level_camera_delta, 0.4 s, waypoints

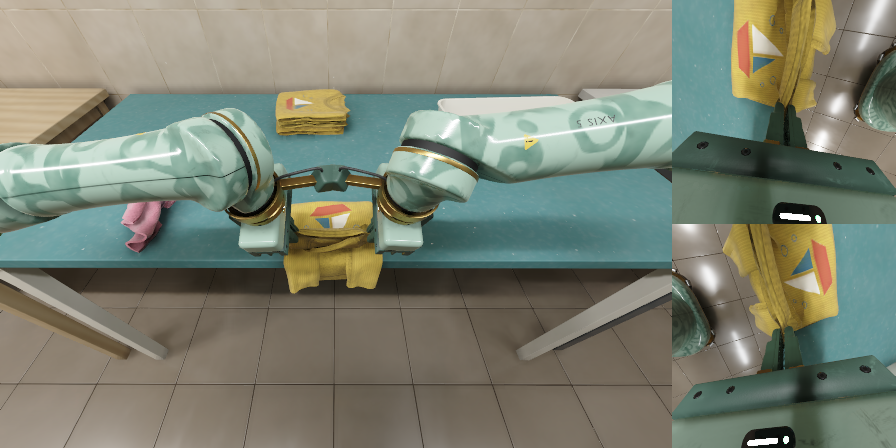R 63 335 273, -14 93 34, 0 -34 94, 4. L -74 333 271, 14 93 34, 0 35 -94, 4. Base. Head 0 49. Camera 418, 0 75 66, 100 0 0

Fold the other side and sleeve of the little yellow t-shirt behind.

R500459532496500500498 L499460532496500500497 B500500500 E500500
